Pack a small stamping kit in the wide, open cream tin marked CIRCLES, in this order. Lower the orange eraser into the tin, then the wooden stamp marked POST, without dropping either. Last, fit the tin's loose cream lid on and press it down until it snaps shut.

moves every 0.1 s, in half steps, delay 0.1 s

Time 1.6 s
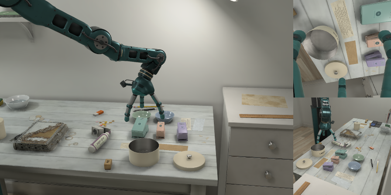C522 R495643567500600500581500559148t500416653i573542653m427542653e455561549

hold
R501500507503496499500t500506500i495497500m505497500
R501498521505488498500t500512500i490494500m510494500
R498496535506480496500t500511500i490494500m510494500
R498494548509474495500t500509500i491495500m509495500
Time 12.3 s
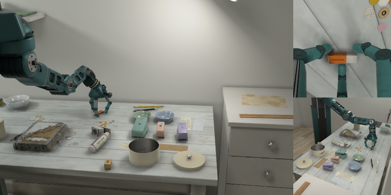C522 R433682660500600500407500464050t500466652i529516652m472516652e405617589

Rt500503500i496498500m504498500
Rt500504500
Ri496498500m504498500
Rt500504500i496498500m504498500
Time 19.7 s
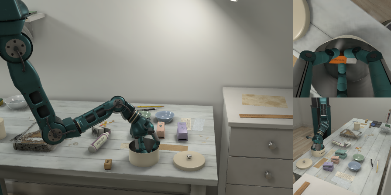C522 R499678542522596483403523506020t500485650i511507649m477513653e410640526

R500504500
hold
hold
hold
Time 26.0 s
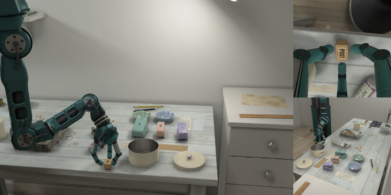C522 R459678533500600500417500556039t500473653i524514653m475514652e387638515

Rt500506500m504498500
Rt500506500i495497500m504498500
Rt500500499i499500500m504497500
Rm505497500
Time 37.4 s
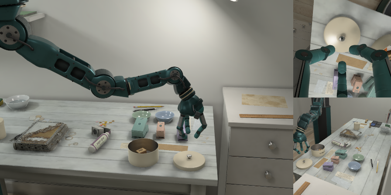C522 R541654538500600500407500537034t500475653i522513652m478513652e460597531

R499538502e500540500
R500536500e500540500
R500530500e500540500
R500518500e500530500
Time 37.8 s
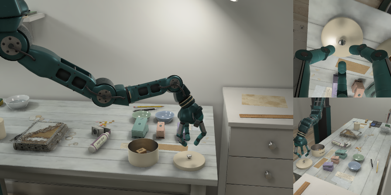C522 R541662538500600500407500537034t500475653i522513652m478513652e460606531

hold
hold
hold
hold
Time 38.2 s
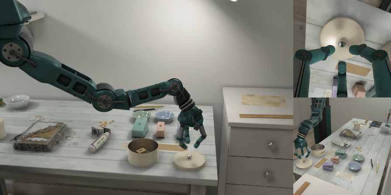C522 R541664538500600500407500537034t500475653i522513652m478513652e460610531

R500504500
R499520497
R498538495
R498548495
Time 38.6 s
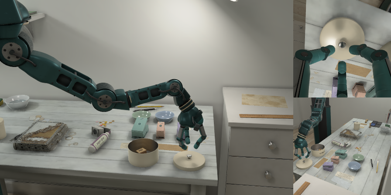C522 R541666538500600500407500537034t500475653i522513652m478513652e460610531

R499548497
R499538497
R500526500
R500512500
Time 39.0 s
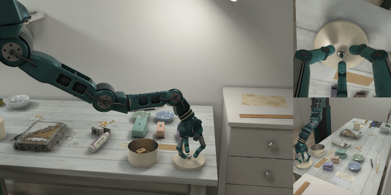C522 R540676537499600500407499537034t500475653i522513652m478513652e460610531

hold
hold
Rt500506499i496498500m504498500
hold
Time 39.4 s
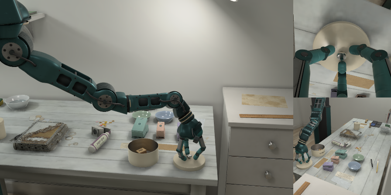C522 R540677537500600500407500537034t500475653i522513652m478513652e460609531

Rt500506500i496498500
Rt500504500i496497500m504498500
Rt500504500i496498500m504498500
Rt500505500i496497500m504498500
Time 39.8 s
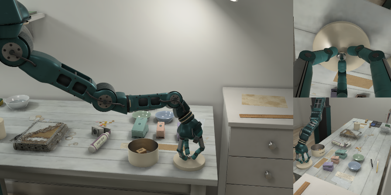C522 R540677537500600500407500537023t500481652i518510652m482510652e460609531

Rt500499500i495497500m499500500
Rt500499500
Rt500502499i499499499m502499499
Rt500509497i493496496m510494496
Rt500513495i487493492m515491493
Rt500513494i486492491m516491492
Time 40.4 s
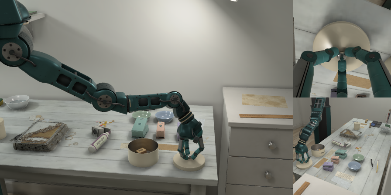C522 R540677537500600500407500537016t500484653i513507652m484509652e460609531

hold
Ri486492492
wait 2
R500480500
R496458500
R485438504
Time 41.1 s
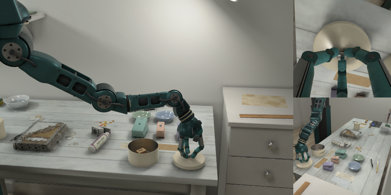C522 R540674537500600500407500538016t500484652i512507652m484509652e460610531

R468428506t500513494m517491491
R446432509t500515493i484491491m519490490
R425444512t500516492i482490489m521489488
R410464516499500502500t500517491m522488487
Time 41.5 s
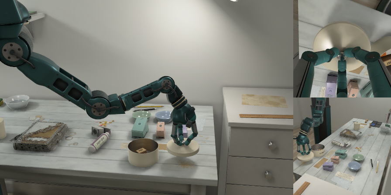C522 R532660538501600500407501537015t500484652i512507652m484509652e454617531

R403480517m522489487
R401494516499498502500m522489487
R401500516
R407504517498496504500
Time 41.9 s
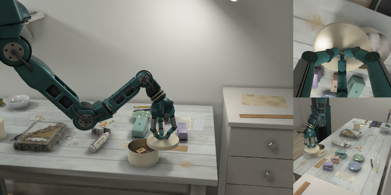C522 R511656542501600500407501537015t500485652i512507652m484509652e440628531

R418506513498496504500
R437510509501496503500
R458512508m522489487
R479508505499498502500m522489487
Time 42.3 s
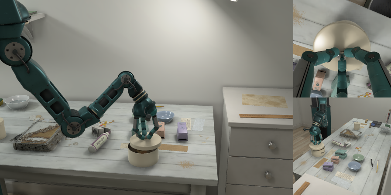C522 R495658545501600500406500534015t500485652i512507652m484509652e426636531

R493504501m522489487
Ri482491489m522489487
Ri482491489m522489487
Ri482491489m522489487
R500502500503500499500i482491489m522489487
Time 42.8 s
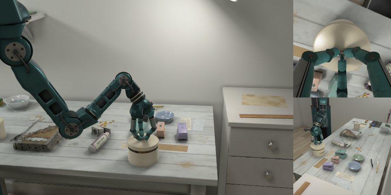C522 R494658545500600499406500534015t500485652i512507652m484509652e426637531

R500506500504500500500i482491489m522489487
R500506500504500500500i482491489m522489487
R500506500504500500500i482491490m522489487
R501508498503500499500i483491490m523489487
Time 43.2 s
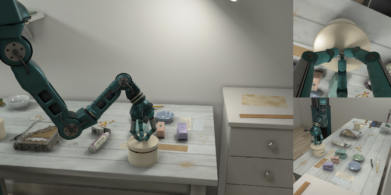C522 R494659545500600502406499534015t500485652i512507652m484509652e425637530

R501510498i483491490m523489487
R500512500i482491490m523489487
R500512500i482491489m523490487
R500512500i482491490m523490487
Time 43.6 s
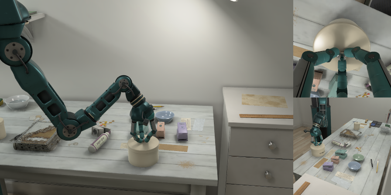C522 R494661545500600503406499534015t500485652i512507652m484509652e424637529

R500510500i482491489m523490486
R500510500i482491489m523490486
R500510500i483491490m523490487
R500510500i483491490m523490487
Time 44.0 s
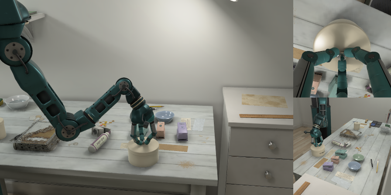C522 R494664545500600503406499534015t500485652i512507652m484509652e423638529

R500512500i482491490m523490487
R500516500i482491490m523490487
R500518500i483491490m523490487
R499522502i483492490m523490487
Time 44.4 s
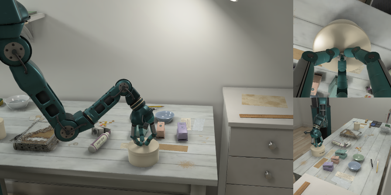C522 R494665545501600503406500534015t500485652i512507652m484509652e422638528

R499524502i483492490m523490487
R504502502500500500500i482489488m521488488
R502502501499500502500
hold
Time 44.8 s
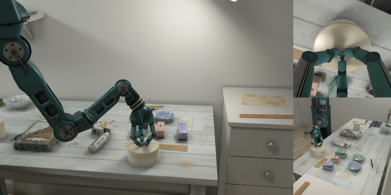C522 R494665545502600503406501534015t500485652i512507651m484509652e422638529

hold
hold
hold
R502500501500500500500
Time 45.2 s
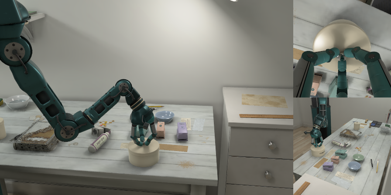C522 R494665545502600503406501534015t500485652i512507651m484509652e422638529

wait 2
R500502500
hold
Rt500508496i491495495m511493495
R498502499499500502500t500501500i499500500m501500500
R496502500t500499500i501500500m499500500
Rt500499500i501501500m499501500
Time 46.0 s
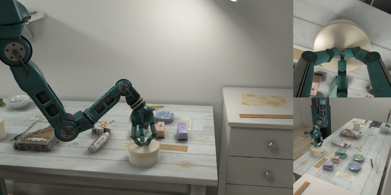C522 R494665545501600503406500534016t500484652i512507652m483510653e422638529

R498504499t500499499i502501499m499501499
Rt500498500i503501500m498501500
Rt500490500i509505501m492504500
Rt500483500i513508501m488507500
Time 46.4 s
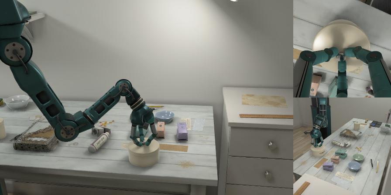C522 R494665545501600503406500534020t500482652i514508651m481511652e422638529

Rt500480500i513507501m488507500
Rt500484500i512507501
Rt500495500i510506501m498501500
Rt500503500i509505501m501499500
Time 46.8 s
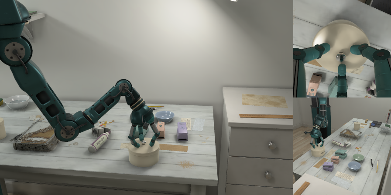C522 R494665545501600503406500534053t500461652i526515651m469518652e422638529

Rt500506500i507504501
Ri505503501
hold
Ri502501501
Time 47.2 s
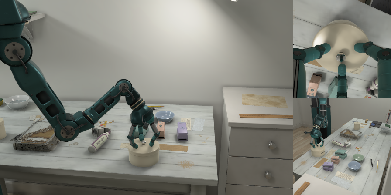C522 R494665545501600503406500534053t500466652i532518652m471517652e422638529

hold
Ri501501501
Ri501500501
Ri500500501
hold
Ri499500501
R500500500
Ri499499501
R502490501
R500474500i498499500
R500452500
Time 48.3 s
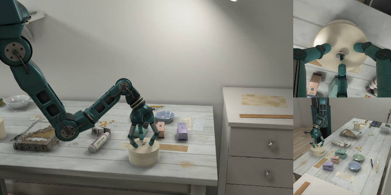C522 R494663545501600502406500534052t500466652i530517653m471517652e423638529

R502432501
R502422501
R499422502i500500499
R500434500
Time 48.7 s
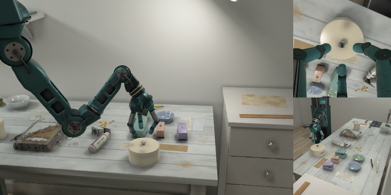C522 R494649545501600503406500534051t500466652i529517653m471517652e429635531

R500450500
R500470500
hold
hold
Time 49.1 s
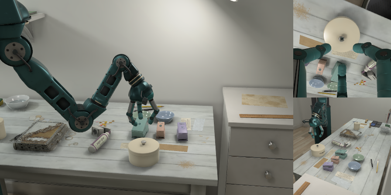C522 R494640545501600503406500534051t500466652i529517652m471517652e435631533

R500500500
hold
hold
hold
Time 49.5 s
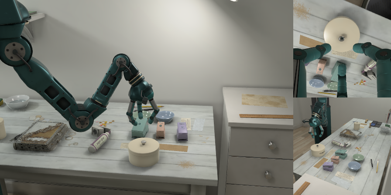C522 R494640545501600503406500534051t500466652i529517652m471517652e435631534

hold
hold
hold
hold
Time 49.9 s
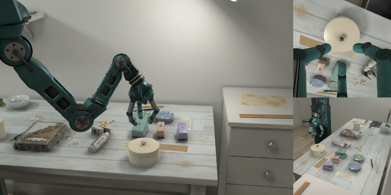C522 R494640545501600503406500534051t500466652i529517652m471517652e435631534

done
